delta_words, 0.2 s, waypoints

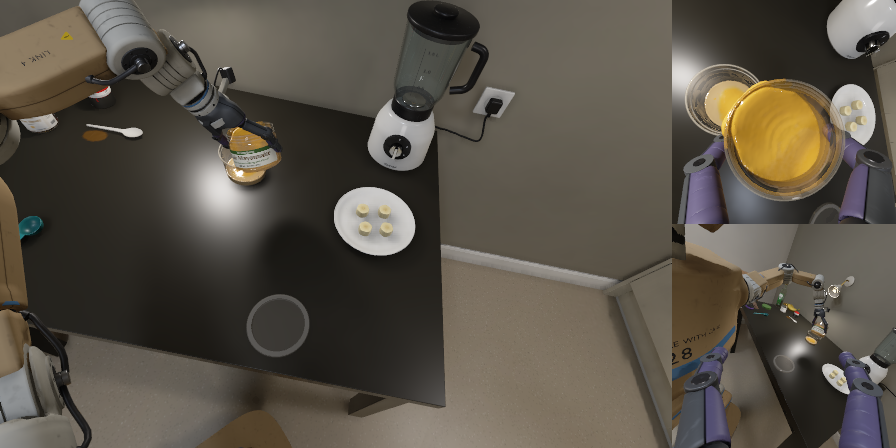R 150 315 -122, -72 19 66, 59 -33 74, 126, tips 0 -74 146, 0 74 147. L -115 483 511, 44 86 26, 89 -37 -28, 88, tips 0 53 146, 0 -51 147. Camera 636, 10 82 56, 99 -12 0

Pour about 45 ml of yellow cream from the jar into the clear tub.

R right 0 tipaway 0 L right 23 up 3 near 42 tipaway 3 cw 8 tipleft 2 close 15t500463495i500554486
